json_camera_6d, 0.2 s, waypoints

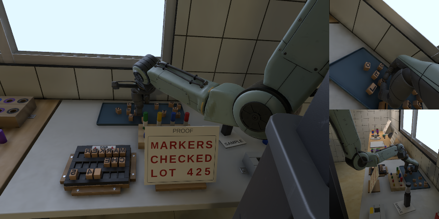R -108 8 810, -8 84 54, -17 -54 82, 1, tips 22 42 129, 24 71 131, 8 53 81, -13 49 72. Base. Camera 470, 8 -84 -54
{"arm": {"position": [-0.108, 0.008, 0.810], "rotation": [-0.982, 0.030, -0.188, -0.174, -0.540, 0.823], "gripper": 0.001, "thumb": [0.022, 0.042, 0.129], "index": [0.024, 0.071, 0.131], "middle": [0.008, 0.053, 0.081], "ring": [-0.013, 0.049, 0.072]}, "base": [0.000, 0.000, 0.000]}

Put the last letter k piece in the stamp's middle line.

{"arm": {"position": [-0.108, 0.004, 0.807], "rotation": [-0.982, 0.030, -0.188, -0.174, -0.541, 0.823], "gripper": 0.000, "thumb": [0.023, 0.050, 0.125], "index": [0.026, 0.063, 0.127], "middle": [0.008, 0.053, 0.077], "ring": [-0.013, 0.050, 0.069]}, "base": [0.000, 0.000, 0.000]}
